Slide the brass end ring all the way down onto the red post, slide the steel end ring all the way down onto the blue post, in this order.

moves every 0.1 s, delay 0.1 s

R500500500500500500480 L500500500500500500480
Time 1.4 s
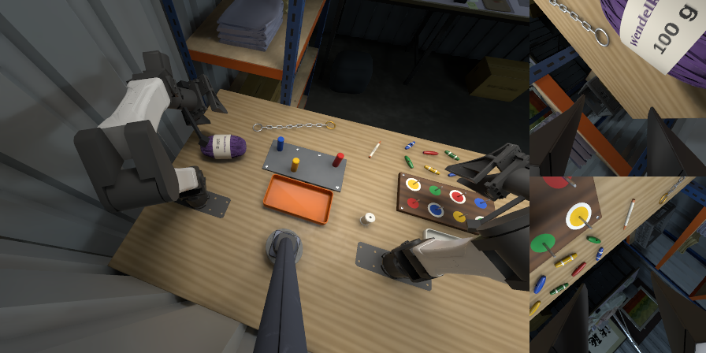C563 R623627317477560577419444519075 L462629374546567558415551509075

R496500507498497497500 L502501501500504503500
R490501518495493494500 L506501502499510509500
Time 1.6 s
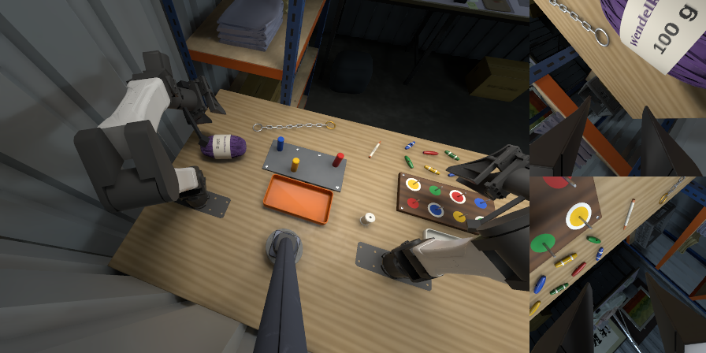C563 R623627317476560576419444519055 L462629374546567558415551509055

R479501534492485489500 L512501504499518515500
R468500549491477484500 L519501507499526520500
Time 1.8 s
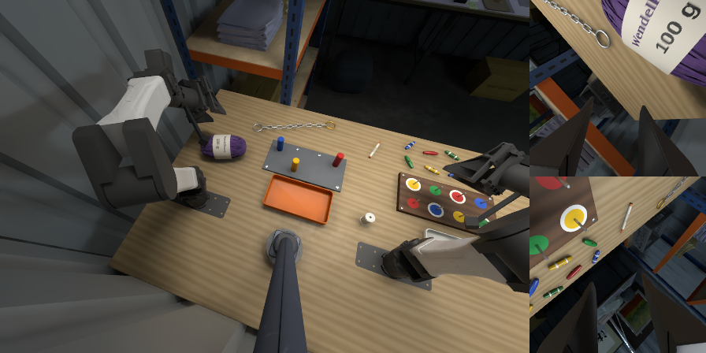C563 R620627320473562574418445515055 L463629375548568555414550513055

R458501557490470480500 L524503508499532523500
R452503559490465478500 L528505508500536524500
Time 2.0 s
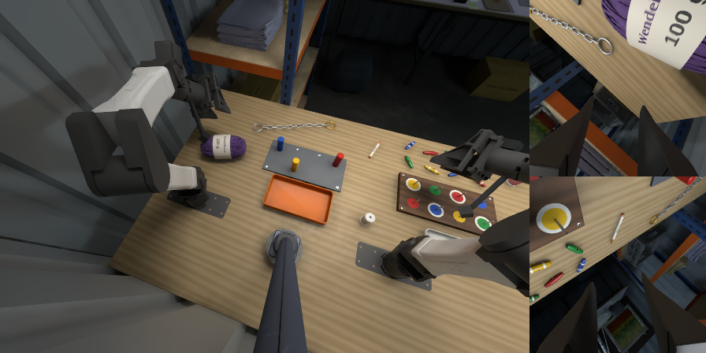C563 R614626327466566567413451504055 L468628377549572549413543524055

R450506557490463477500 L528507508501538524500
R451508556491462476500 L528509508502540524500
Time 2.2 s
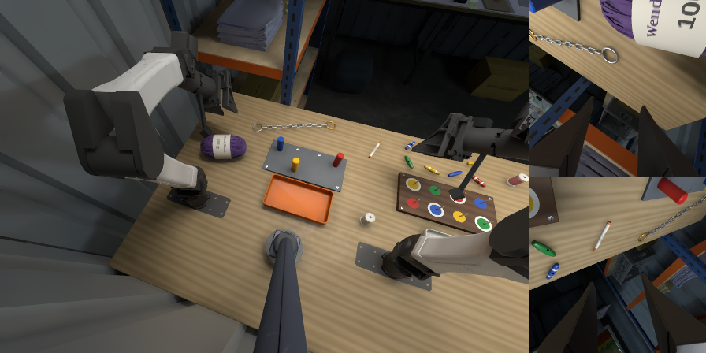C563 R606626337460572557409460488055 L473628379550577541415534540055

R450510556493461476500 L527511509502541524500
R450512556494461475500 L526513510503542523500
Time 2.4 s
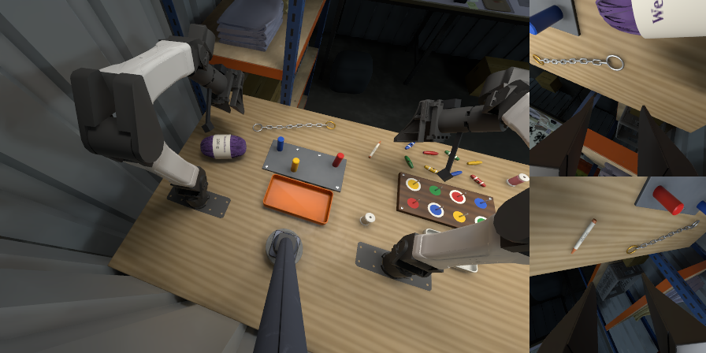C563 R597626347457578546410468470055 L479629380549581532421525556055

R450515556496460475500 L524516510503543523500
R451517555497460475500 L523520510504545522500
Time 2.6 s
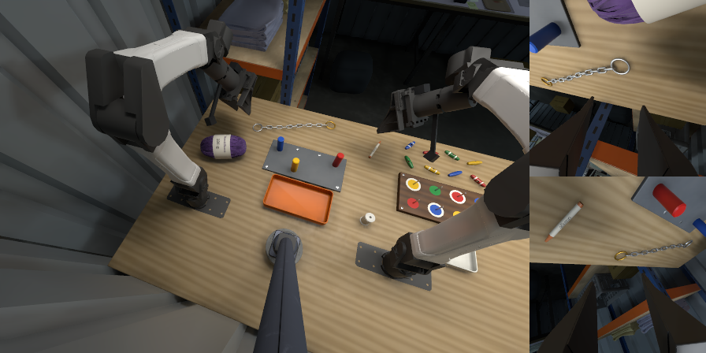C563 R588627358457583537415477452055 L484631382547585524432517572055

R453522553498460477500 L520525509504545521500
R454528551499460478500 L517529509505545519500
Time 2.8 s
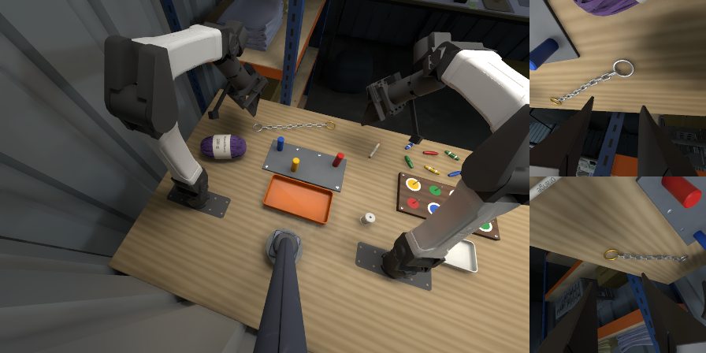C563 R580629368460587529424486436055 L489634384543589516447510584055

R459535545500464481500 L513532508505540516500
R465540537501470484500 L510532509506534512500
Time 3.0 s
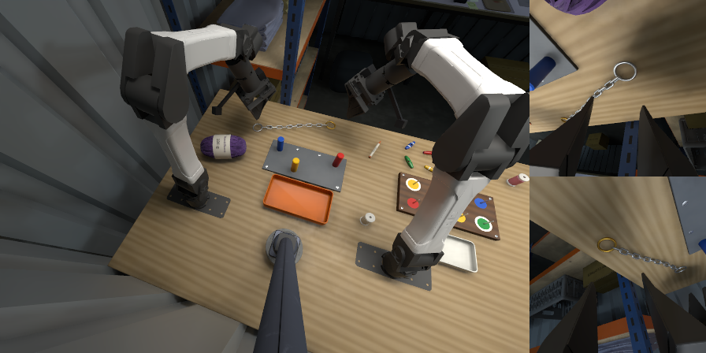C563 R572633378463590523437494423055 L493638385538592509465505594055

R475541526 L506528507505524509500
R485537517500489493500 L504521506503515505500
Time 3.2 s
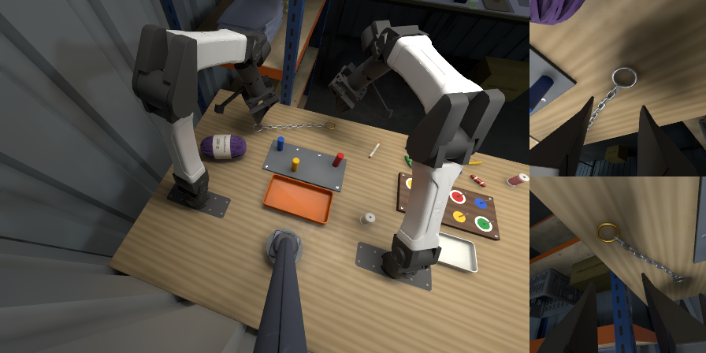C563 R565639384467593518448498414055 L495643385533594504480502598055

R494527511500496496500 L502514505503507503500
R498516508 L501508504502503501500
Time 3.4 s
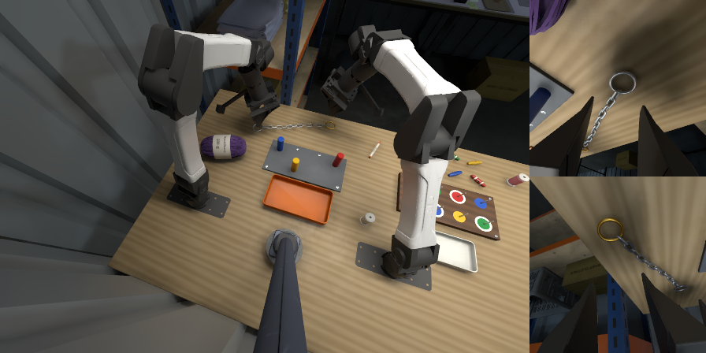C563 R563645386469594515453498412055 L495646385531595503487501599055

R500509508
hold
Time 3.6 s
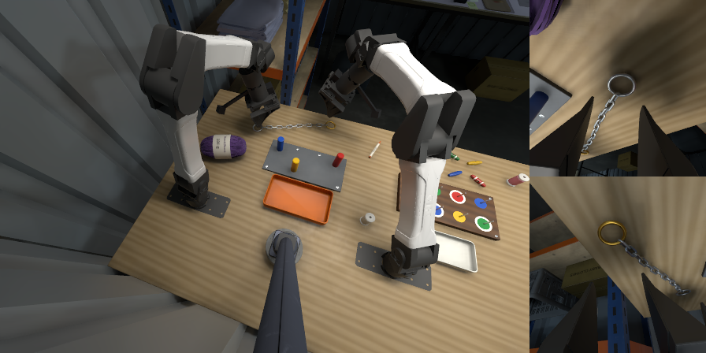C563 R563647387469594514453498412055 L495647385531595503488501599055

hold
R503512503500498497500 L502505504503501499500
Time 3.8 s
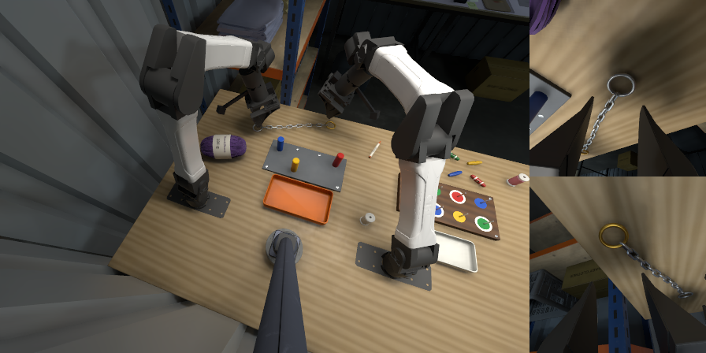C563 R563647387469594515453499412055 L495647386531595503488500599055

R508526499497495494500 L506512506505500496500
R510538496495494492500 L508519506506500494500
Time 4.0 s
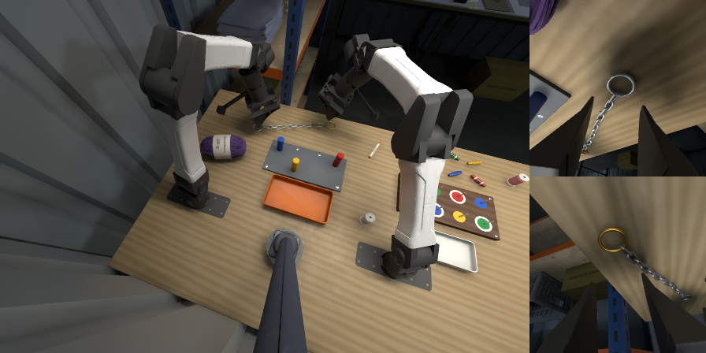C563 R562647388470594515454500411055 L495648386531595504488500599055

R511544494495494492500 L509524506
R509540495495495493500 L509522506
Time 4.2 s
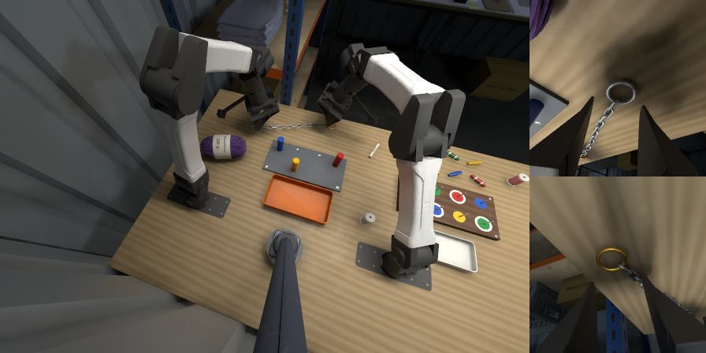C563 R564653387472595512456498410055 L495651385532595504488499599055

R506530499 L508517505504500496500
R503523501 L506512504
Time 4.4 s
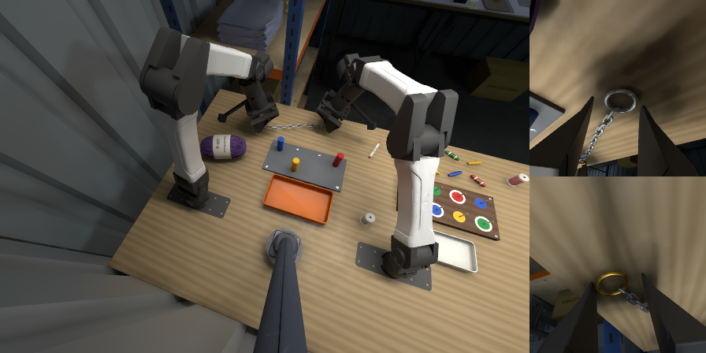C563 R565658385475596508457497410055 L496655385534594506488498599055

R502524500499498498500 L504508503
R502523500499498498475 L503506502500500498475
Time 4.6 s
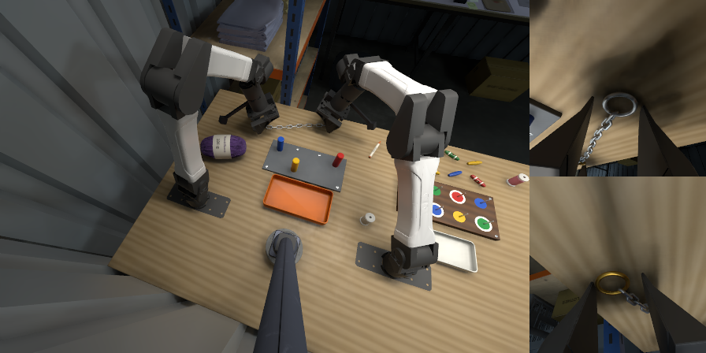C563 R565658385476597508458497409055 L496656385534594507488497599055

hold
hold
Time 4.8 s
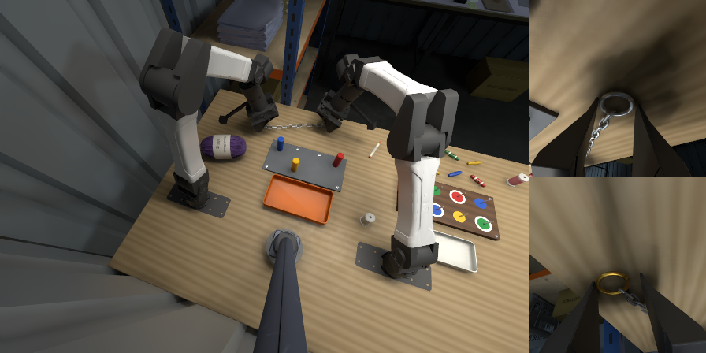C563 R565659385476597509458498409041 L496656386534594509488495599038

R500501500499500499510 L500500499500500500500
hold
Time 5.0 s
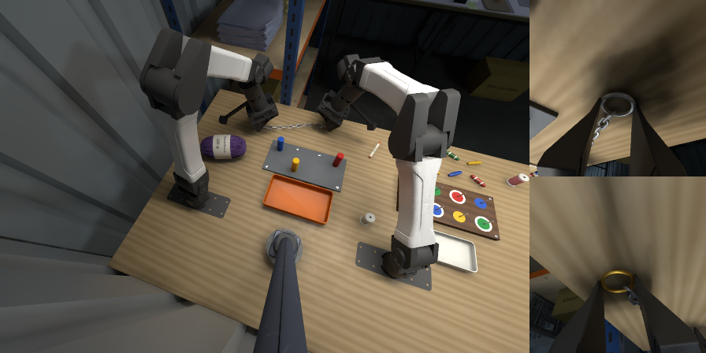C563 R565658385475596509458498409038 L496656386534594508488495599038

L500500499
hold
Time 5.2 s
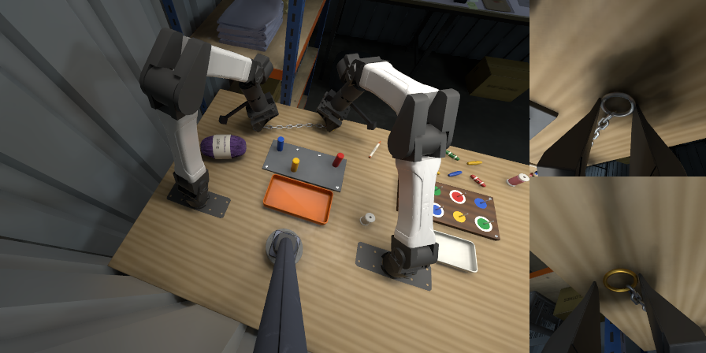C563 R565658386476596510458499409048 L496656386534593509488495599038

hold
R501505495497500500482
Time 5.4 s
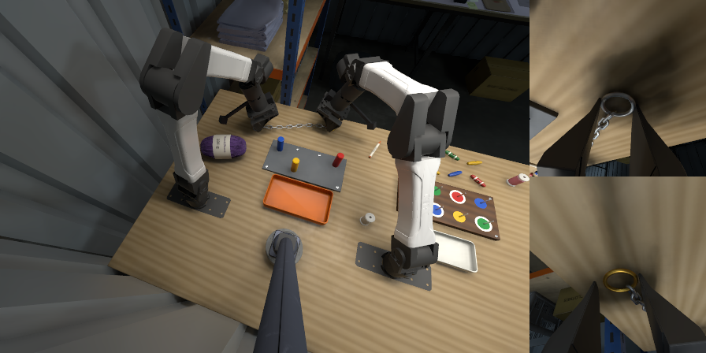C563 R565658386476596510458499409048 L496656386534593509488495599038

hold
hold
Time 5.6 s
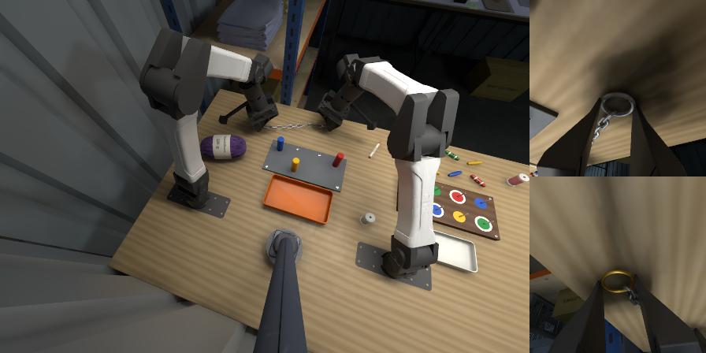C563 R565658385476596510458498409039 L496656386534593509488495599038

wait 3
R501494491498504498500 L498491493498496501500
R502482485497509497500 L498481488497493502500
R501467478499515497500 L501468482496489503500
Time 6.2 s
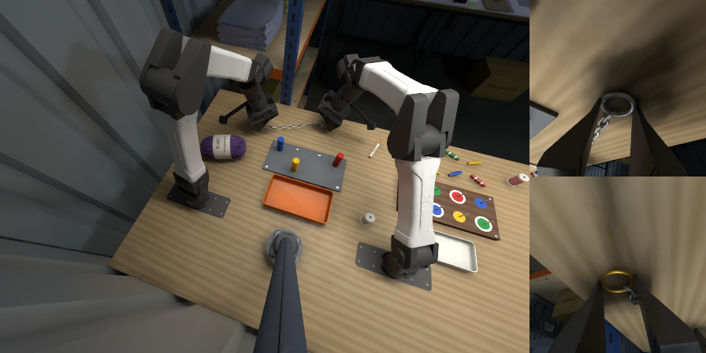C563 R565658385475596510458498409038 L496656386534593509488495599038

R500453472501518497500 L506459479497487503500
R499450463501520497500 L510456473497485503500
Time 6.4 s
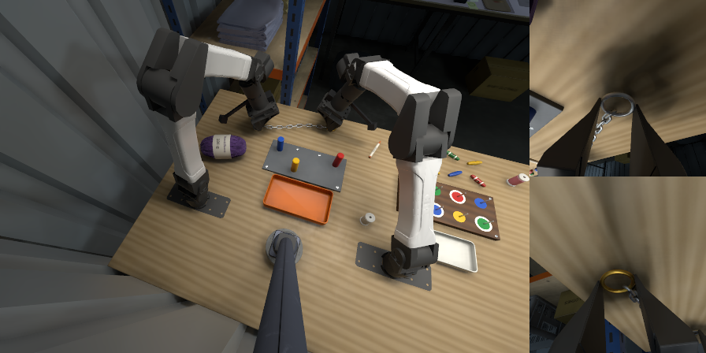C563 R565654383477597510454498411038 L497652385534593510485495599038

R499454455501521497500 L513457468497485503500
R499459448500522497500 L516462464497484502500
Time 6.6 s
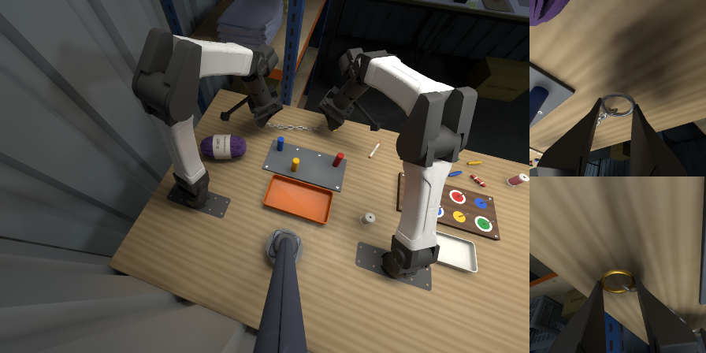C563 R564647379478597514447500415038 L500645383534593512481495598038

R500465444500522497500 L519467462497483502500
R498471442501522497500 L523474461498483501500
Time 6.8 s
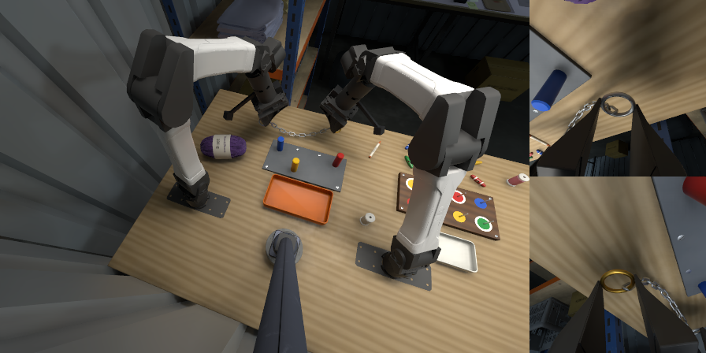C563 R563640371480597515440501420038 L503639378534593513476495597038

R498478442501521498500 L527481462498484500500
R497488447502517498500 L527493466499486500500
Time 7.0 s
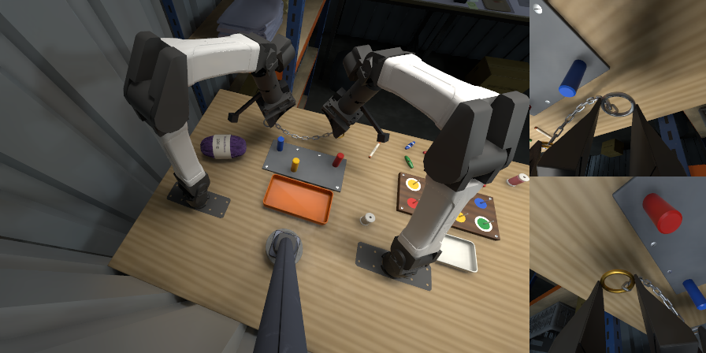C563 R563635362483597517434501425038 L507634372534593514471496596038

R497497455502514499500 L526504472499488499500
R498504467502509499500 L518511480500491500500
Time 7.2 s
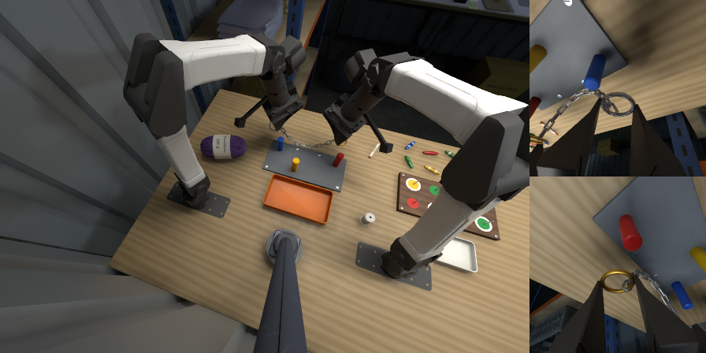C563 R562632352485597518428501431038 L512632366533593515467497594038

R499507479502506499500 L511514488500494500500
R500505491 L507511496
